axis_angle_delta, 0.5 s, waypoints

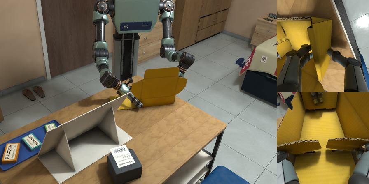R 602 -112 26, 6 79 -61, 100 -6 2, 126, tips 0 -93 133, 12 104 127, -12 89 137. L 603 91 41, 13 -45 -88, 11 89 -43, 27, tips 0 19 142, 12 -26 148, -12 -24 147. Base. Camera 1858 -556 955, -78 28 -56, 29 95 7

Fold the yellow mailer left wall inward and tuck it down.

right position: 0.0 0.1 0.4; rotation: -0.40 0.54 0.74 0.8; thumb: 0.0 0.6 0.5; index: 0.0 -0.4 0.4; middle: 0.0 -0.3 0.2
left position: -1.0 -0.7 0.3; rotation: 0.99 -0.12 -0.11 1.8; gripper: 1.2; thumb: 0.0 -1.5 -0.6; index: 0.0 0.2 0.0; middle: 0.0 0.0 0.0
base: 0.0 0.0 0.0
